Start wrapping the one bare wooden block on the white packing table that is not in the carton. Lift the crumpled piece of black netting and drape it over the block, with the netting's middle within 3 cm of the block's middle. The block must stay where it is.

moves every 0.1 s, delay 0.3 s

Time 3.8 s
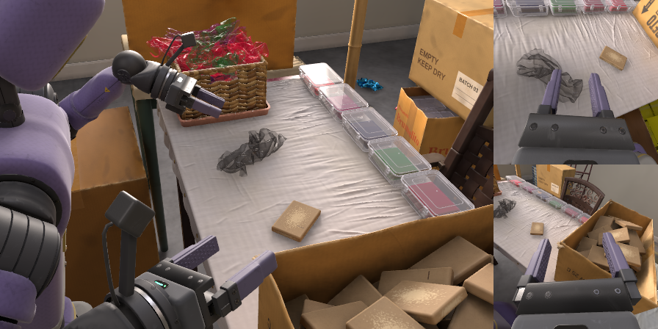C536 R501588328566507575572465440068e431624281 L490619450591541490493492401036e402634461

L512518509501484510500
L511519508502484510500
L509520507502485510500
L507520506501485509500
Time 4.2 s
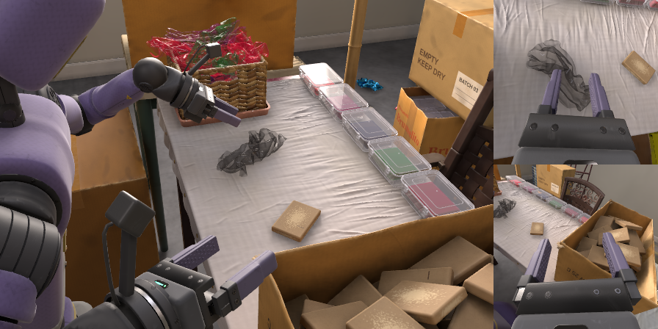C536 R501588328566507575572465440068e431624281 L498628455582556514520494402036e414630464

L503515504501489506500
hold
L499500500500499501500
L499499500
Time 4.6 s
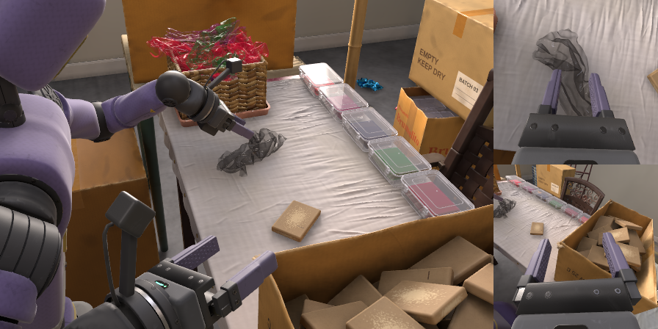C536 R501588328566507575572465440068e431624281 L502636457569565530540500408036e424633461

hold
L502506501
L507515503
L509522504
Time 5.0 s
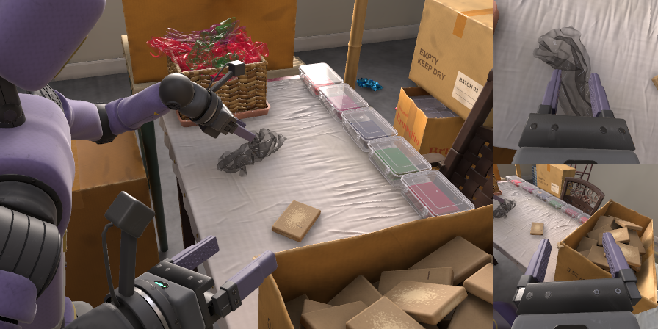C536 R501588328566507575572465440068e431624281 L502636457568566531541500409036e424633461

L507526503500501500500
L504524502
L501519501
L499512500
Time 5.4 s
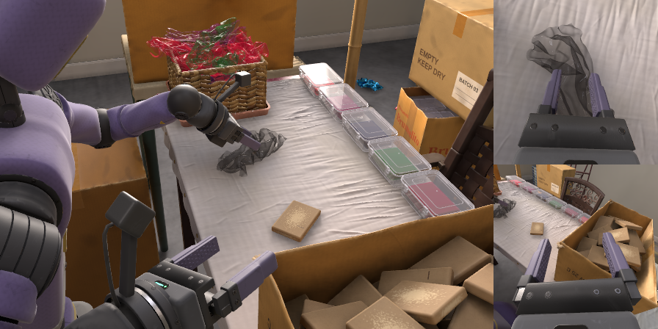C536 R501588328566507575572465440068e431624281 L505644459568566531541500409036e424635459

hold
hold
hold
hold
